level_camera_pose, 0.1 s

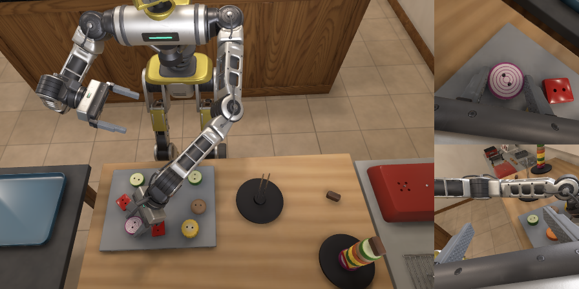R -270 616 499, 93 34 -14, -16 4 -99, 110. L -278 840 244, -60 72 -34, -49 0 87, 54. Camera 1732, -3 85 53, 100 3 0
R432654375593534486484504401110 L430710311440572466451500587054

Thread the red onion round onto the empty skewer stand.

R432654375593534487484504401110 L430710311440572466450500587051
